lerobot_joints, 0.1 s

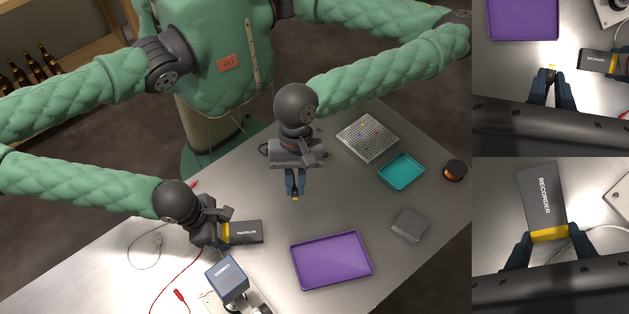R joints -14 107 15 132 -71 56 -14, 573 -368 25, 21 33 -92, 84 -55 0, 55. L joints 100 15 -79 111 -96 88 -121, 631 -198 139, 31 -23 -92, -61 -79 0, 15. Torso joints 448. Camera 936 -505 931, -48 27 -83, 59 80 -9
{"right_j1.pos": -13.9, "right_j2.pos": 107.5, "right_j3.pos": 15.4, "right_j4.pos": 131.8, "right_j5.pos": -71.4, "right_j6.pos": 56.5, "right_j7.pos": -14.0, "right_grip.pos": 50, "left_j1.pos": 100.2, "left_j2.pos": 14.9, "left_j3.pos": -78.9, "left_j4.pos": 111.0, "left_j5.pos": -95.8, "left_j6.pos": 87.6, "left_j7.pos": -120.7, "left_grip.pos": 13, "t1.pos": 447.9}

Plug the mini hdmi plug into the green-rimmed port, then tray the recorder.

{"right_j1.pos": -13.1, "right_j2.pos": 109.0, "right_j3.pos": 17.4, "right_j4.pos": 131.0, "right_j5.pos": -68.3, "right_j6.pos": 57.5, "right_j7.pos": -14.3, "right_grip.pos": 41, "left_j1.pos": 100.2, "left_j2.pos": 14.9, "left_j3.pos": -78.9, "left_j4.pos": 110.9, "left_j5.pos": -95.8, "left_j6.pos": 87.8, "left_j7.pos": -120.3, "left_grip.pos": 0, "t1.pos": 448.0}
